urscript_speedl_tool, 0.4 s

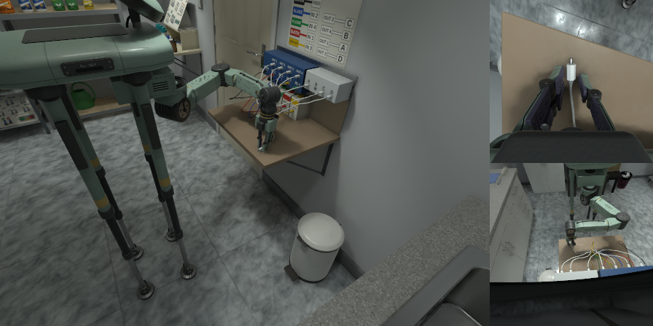R 100 675 961, -6 100 -5, -74 -1 67, 24. Base. Camera 1495, 2 63 78, 100 -2 0

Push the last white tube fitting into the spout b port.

speedl(in_tool([-0.001, 0.001, 0.000, 0.00, 0.01, 0.02]), a=5)
rq_move(255)
set_base([0.000, 0.000, 0.000])
